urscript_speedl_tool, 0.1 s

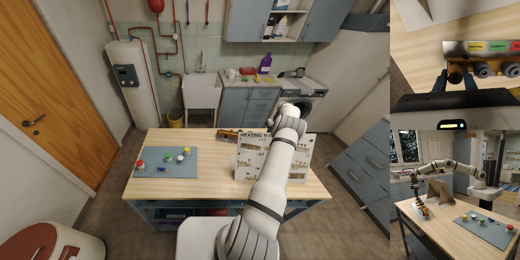R 545 652 674, 0 100 0, -99 0 17, 35. Base. Head 0 42. Camera 753, 0 67 74, 100 0 0

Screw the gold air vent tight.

speedl(in_tool([0.000, 0.000, 0.000, 0.00, 0.00, 0.00]), a=5)
rq_move(148)
set_base([0.000, 0.000, 0.00])
set_head([0.00, 0.00])
